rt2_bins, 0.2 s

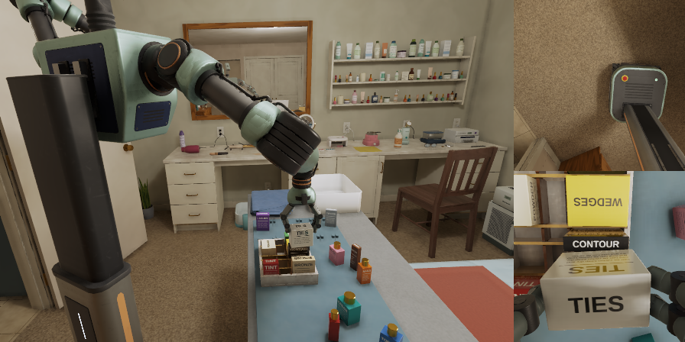R 314 -454 176, 0 -1 -100, 53 -85 1, 68, tips 0 -44 145, 12 40 146, -12 40 146. L 374 321 542, 0 0 -100, 0 -100 0, 126, tips 0 75 145, 12 -74 147, -12 -74 147. Base. Camera -466 -708 633, 84 45 -30, 46 -89 -3

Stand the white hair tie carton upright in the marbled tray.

0 121 125 120 128 128 119 148 128 128 128 128 128 128 128 128 128 128 128 128 128 128 128 0 128 128 128 128 128 128 128 128 128 128 128 128
